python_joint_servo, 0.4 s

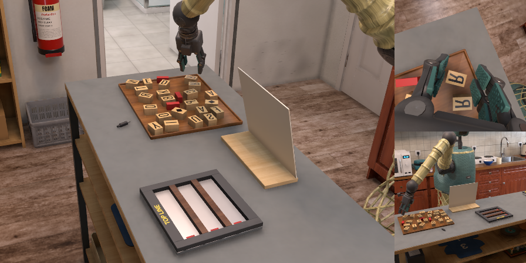R joints 132 12 -55 106 13 -34 -102, 434 -784 74, -31 -29 -91, -67 74 0, 52. Torso joints 586. Base. Camera 1303 588 752, -47 -72 -51, -85 53 4
arm.servo_j([2.295, 0.206, -0.967, 1.854, 0.235, -0.600, -1.782])
arm.gripper.move(0.052)
torso.move(0.586)
base.move(0.000, 0.000, 0.000)

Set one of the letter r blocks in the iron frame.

arm.servo_j([2.283, 0.215, -0.959, 1.849, 0.236, -0.592, -1.777])
